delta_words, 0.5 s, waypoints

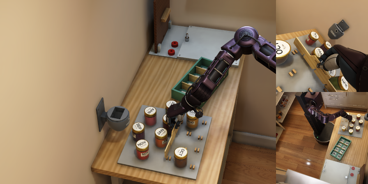R 89 1313 1274, 0 100 0, -100 0 8, 1, tips 13 33 105, 18 48 106, 3 45 106, -11 41 103, -23 42 92. Base. Camera 1417, -3 66 75, 100 4 0

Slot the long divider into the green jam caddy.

R right 18 up 72 away 46 cw 2t500505498i500497499m500498499r500500499l500500500 B500500500
